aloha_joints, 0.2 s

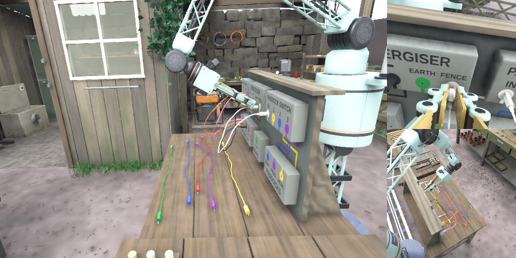R joints -16 58 93 14 88 8, 547 234 302, -87 0 -50, 0 100 0, 13. Torso joints 331. Camera 756 1141 494, 2 -95 -32, -100 -1 -4
[-0.283, 1.018, 1.621, 0.240, 1.533, 0.133, 0.08, 0.331]

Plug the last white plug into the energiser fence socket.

[-0.287, 1.008, 1.652, 0.244, 1.513, 0.130, 0.00, 0.331]
